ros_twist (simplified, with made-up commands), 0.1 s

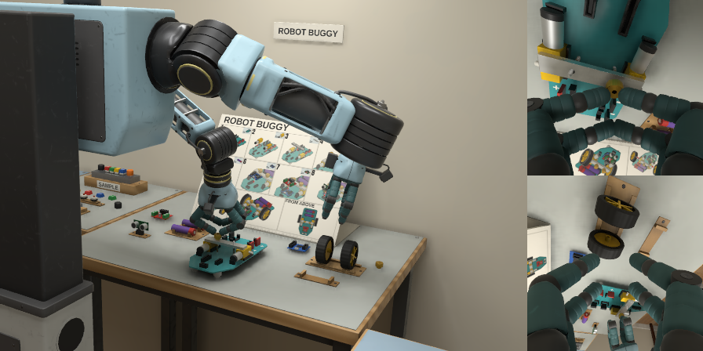R 450 -335 131, -8 23 -97, -94 -34 0, 30, tips 19 -23 130, 19 23 131, -19 23 131, -19 -23 131. L 368 -95 59, 23 7 -97, -28 96 0, 6, tips 19 10 108, 19 -12 108, -19 -5 108, -19 4 108. Base. Camera -739 -737 534, 87 42 -25, 45 -89 4

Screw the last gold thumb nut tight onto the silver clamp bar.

right_twist: {linear: {x: 0.000, y: 0.000, z: 0.000}, angular: {x: 0.00, y: 0.00, z: 0.00}}
right_gripper: {position: 0.030}
right_thumb: {thumb_x: 0.000, thumb_y: 0.000, thumb_z: 0.000}
right_index: {index_x: 0.000, index_y: 0.000, index_z: 0.000}
right_middle: {middle_x: 0.000, middle_y: 0.000, middle_z: 0.000}
right_ring: {ring_x: 0.000, ring_y: 0.000, ring_z: 0.000}
left_twist: {linear: {x: 0.000, y: 0.000, z: 0.000}, angular: {x: 0.00, y: 0.00, z: 0.00}}
left_gripper: {position: 0.010}
left_thumb: {thumb_x: 0.000, thumb_y: 0.021, thumb_z: 0.000}
left_index: {index_x: 0.000, index_y: -0.030, index_z: 0.000}
left_middle: {middle_x: 0.000, middle_y: -0.019, middle_z: -0.002}
left_ring: {ring_x: 0.000, ring_y: 0.019, ring_z: -0.002}
cmd_vel: {linear: {x: 0.000, y: 0.000}, angular: {z: 0.00}}
